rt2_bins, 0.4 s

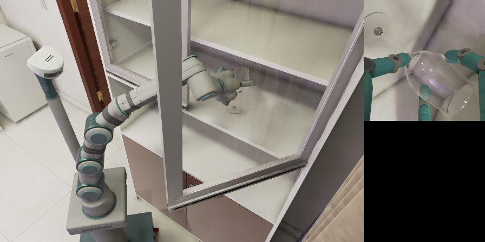R 702 113 601, 67 57 -47, 36 31 88, 74, tips 0 -40 178, 43 25 178, -44 25 179. Camera 337 -738 1269, 11 71 -70, 99 -16 -1

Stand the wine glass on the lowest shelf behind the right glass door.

0 128 128 126 128 128 128 173 128 128 128 128 128 128 128 128 128
